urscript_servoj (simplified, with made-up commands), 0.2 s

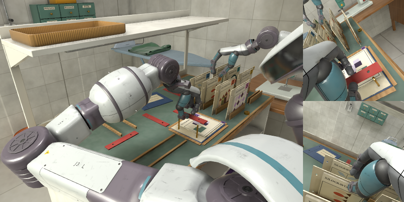R joints 138 75 -89 110 92 -48 21, 760 -321 180, 17 27 -95, 91 32 26, 19, tips 21 48 153, 30 88 155, 13 88 158. L joints 115 39 -67 121 87 -70 11, 602 -45 88, -5 -3 -100, -34 94 -1, 9, tips 24 -37 133, 27 -77 135, 9 -55 81. Torso joints 285. Base. Camera -23 404 519, 82 -37 -43, -42 -91 -2
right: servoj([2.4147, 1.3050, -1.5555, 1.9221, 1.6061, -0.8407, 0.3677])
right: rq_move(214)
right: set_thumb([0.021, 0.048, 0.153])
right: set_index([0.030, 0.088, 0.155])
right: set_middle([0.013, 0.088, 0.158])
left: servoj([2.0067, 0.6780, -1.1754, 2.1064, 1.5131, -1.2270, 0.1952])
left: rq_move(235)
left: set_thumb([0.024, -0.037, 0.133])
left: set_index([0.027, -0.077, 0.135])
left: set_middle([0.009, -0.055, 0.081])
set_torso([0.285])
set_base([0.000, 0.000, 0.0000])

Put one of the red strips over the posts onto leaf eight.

right: servoj([2.4103, 1.3068, -1.5561, 1.9209, 1.6066, -0.8374, 0.3640])
right: rq_move(213)
right: set_thumb([0.022, 0.048, 0.153])
right: set_index([0.029, 0.090, 0.155])
right: set_middle([0.013, 0.087, 0.157])
left: servoj([2.0065, 0.6814, -1.1773, 2.1135, 1.5045, -1.2270, 0.1963])
left: rq_move(255)
left: set_thumb([0.025, -0.040, 0.132])
left: set_index([0.027, -0.075, 0.134])
set_base([0.000, 0.000, 0.0002])
